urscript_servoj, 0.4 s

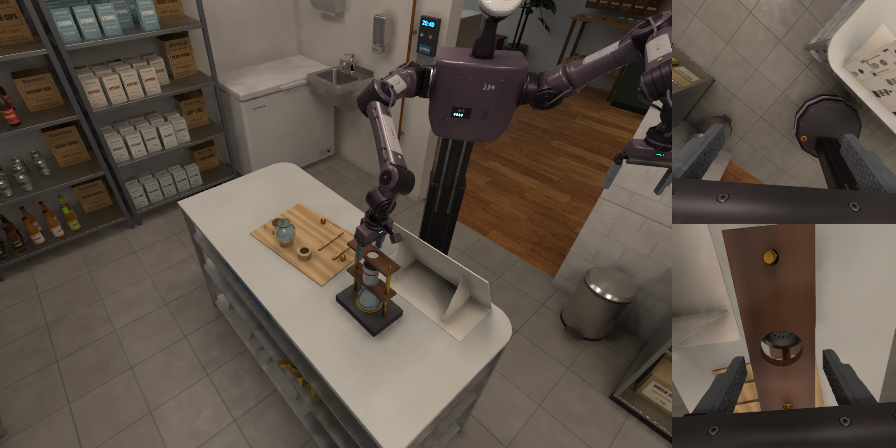R joints 100 18 -132 54 -71 28 74, 604 -262 274, -9 -11 -99, 79 -61 -1, 71. L joints -23 139 22 91 -78 44 115, 482 395 534, 0 0 -100, 0 -100 0, 110. Torso joints 920. Base. Camera 1441 -170 1087, -74 -18 -65, -23 97 0
servoj([1.7393, 0.3134, -2.3073, 0.9503, -1.2339, 0.4832, 1.2942]) # right
rq_move(89) # right
servoj([-0.4007, 2.4260, 0.3832, 1.5813, -1.3672, 0.7651, 2.0089]) # left
rq_move(0) # left
set_torso([0.920])
set_base([0.000, 0.000, 0.0000])

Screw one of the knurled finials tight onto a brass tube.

servoj([1.7776, 0.3350, -2.2954, 0.9903, -1.2615, 0.4799, 1.2923]) # right
servoj([-0.3994, 2.4253, 0.3833, 1.5830, -1.3677, 0.7645, 2.0096]) # left
set_base([0.000, 0.000, 0.0003])
